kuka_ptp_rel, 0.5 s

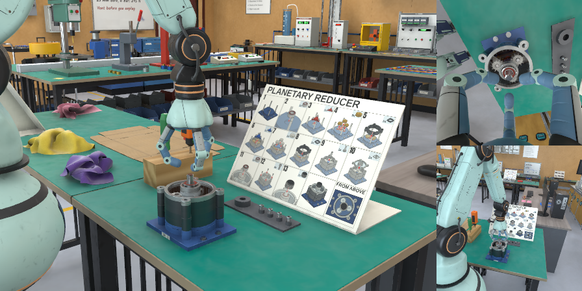R joints 19 22 128 3 27 25, 356 -125 144, 0 0 -100, 67 -74 0, 38, tips 0 -27 133, 23 14 133, -23 13 132. Torso joints 319. Base. Camera -205 -858 452, 63 73 -27, 75 -66 0

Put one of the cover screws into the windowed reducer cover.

PTP_REL {A1 0.01, A2 -0.32, A3 0.12, A4 -0.02, A5 0.20, A6 0.02}
GRIP(90.0)
SET_thumb({thumb_x 0.0, thumb_y -33.5, thumb_z 16.4})
SET_index({index_x 30.1, index_y 17.2, index_z 16.4})
SET_middle({middle_x -29.1, middle_y 17.2, middle_z 16.4})
